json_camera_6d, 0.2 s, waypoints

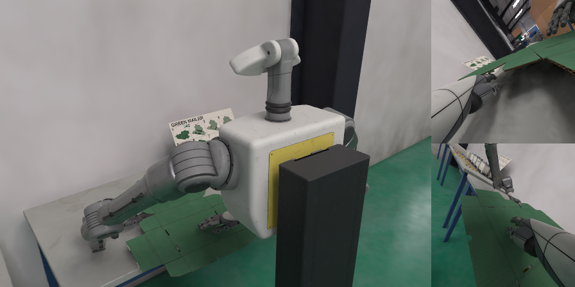R 41 382 1487, -16 89 42, -96 -24 14, 39, tips 30 105 101, 28 155 104, 5 166 110, -19 156 106. L -338 375 1591, 27 69 67, -50 69 -52, 39, tips 30 -105 101, 29 -153 106, 5 -166 110, -19 -157 105. Base. Camera 1726, -3 -92 -39
{"right": {"position": [0.041, 0.382, 1.487], "rotation": [-0.222, 0.385, -0.896, -0.962, -0.238, 0.136], "gripper": 0.039, "thumb": [0.030, 0.105, 0.101], "index": [0.028, 0.155, 0.104], "middle": [0.005, 0.166, 0.110], "ring": [-0.019, 0.156, 0.106]}, "left": {"position": [-0.338, 0.375, 1.591], "rotation": [0.821, 0.195, -0.537, -0.502, 0.693, -0.517], "gripper": 0.039, "thumb": [0.030, -0.105, 0.101], "index": [0.029, -0.153, 0.106], "middle": [0.005, -0.166, 0.110], "ring": [-0.019, -0.157, 0.105]}, "base": [0.000, 0.000, 0.000]}

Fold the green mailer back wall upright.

{"right": {"position": [0.034, 0.400, 1.506], "rotation": [-0.222, 0.385, -0.896, -0.964, -0.226, 0.141], "gripper": 0.039, "thumb": [0.030, 0.105, 0.101], "index": [0.028, 0.155, 0.104], "middle": [0.005, 0.165, 0.110], "ring": [-0.019, 0.156, 0.105]}, "left": {"position": [-0.338, 0.374, 1.590], "rotation": [0.821, 0.195, -0.536, -0.502, 0.694, -0.516], "gripper": 0.040, "thumb": [0.030, -0.105, 0.101], "index": [0.029, -0.155, 0.104], "middle": [0.005, -0.166, 0.110], "ring": [-0.019, -0.157, 0.105]}, "base": [0.000, 0.000, 0.000]}
